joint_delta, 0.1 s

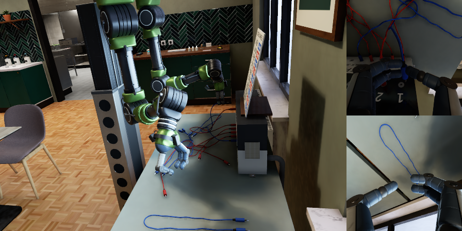R joints 45 -3 120 -34 -95 -114, 320 -538 211, 15 -6 -99, 47 88 2, 24, tips 0 -21 129, 12 20 130, -12 20 131. L joints -12 -5 116 -40 -105 -94, 442 210 171, 11 -4 -99, 10 99 -3, 4, tips 0 11 126, 12 -12 130, -12 -10 131. Torso joints 725. Base. Camera 510 -1214 679, -24 90 -36, 97 21 -11

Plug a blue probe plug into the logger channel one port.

R500500500500500500501t500500501i500500500m500500500 L494522454510524510496t500493496i500507496m500509495 B500500500
